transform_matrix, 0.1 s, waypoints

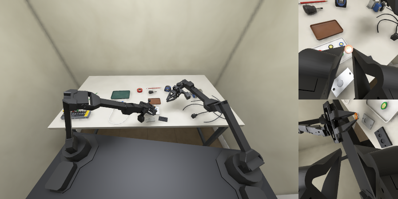R 444 -74 973, -68 63 -38, 34 -19 -92, 28. L 419 33 906, 66 -45 -60, -56 -83 1, 17. Camera -125 9 1511, 72 8 -69, 11 -99 0
right matrix: 0.650 0.343 -0.678 0.444 0.755 -0.191 0.627 -0.074 0.085 -0.920 -0.383 0.973; gripper: 0.028
left matrix: 0.503 -0.561 0.658 0.419 -0.336 -0.828 -0.449 0.033 0.796 0.005 -0.605 0.906; gripper: 0.017

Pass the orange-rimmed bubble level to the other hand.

right matrix: 0.650 0.317 -0.691 0.438 0.758 -0.194 0.623 -0.065 0.063 -0.928 -0.366 0.965
left matrix: 0.378 -0.633 0.676 0.403 -0.334 -0.774 -0.538 -0.006 0.863 -0.023 -0.504 0.936; gripper: 0.012
